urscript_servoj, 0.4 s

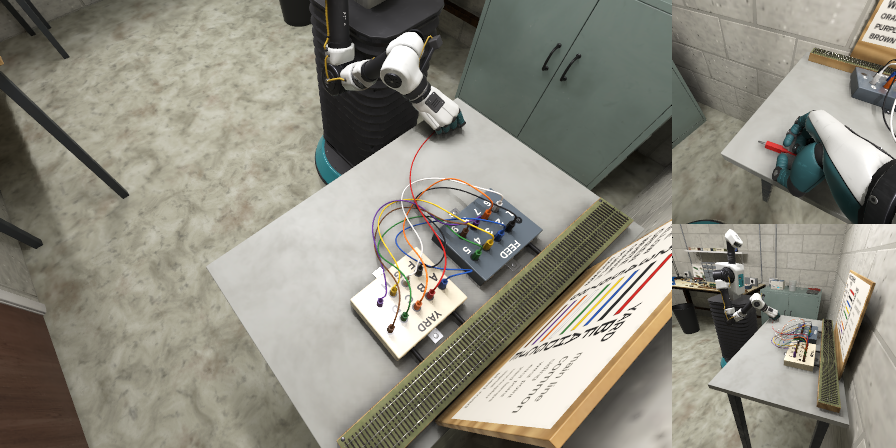R joints 13 11 129 34 -93 23, 459 -157 -4, -3 47 -88, 100 8 1, 5, tips 18 33 105, 18 61 107, 6 44 74, -10 40 66, -21 39 60. Torso joints 270. Base. Camera 829 -791 694, -40 26 -88, 62 78 -5
servoj([0.2277, 0.1872, 2.2537, 0.5905, -1.6270, 0.3970])
rq_move(242)
set_thumb([0.018, 0.033, 0.105])
set_index([0.018, 0.061, 0.107])
set_middle([0.006, 0.044, 0.074])
set_ring([-0.010, 0.040, 0.066])
set_little([-0.021, 0.039, 0.060])
set_torso([0.270])
set_base([0.000, 0.000, 0.0000])

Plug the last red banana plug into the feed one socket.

servoj([0.2183, 0.1856, 2.2445, 0.5890, -1.6145, 0.3895])
rq_move(255)
set_thumb([0.017, 0.037, 0.106])
set_index([0.018, 0.057, 0.108])
set_middle([0.006, 0.044, 0.073])
set_little([-0.021, 0.040, 0.059])
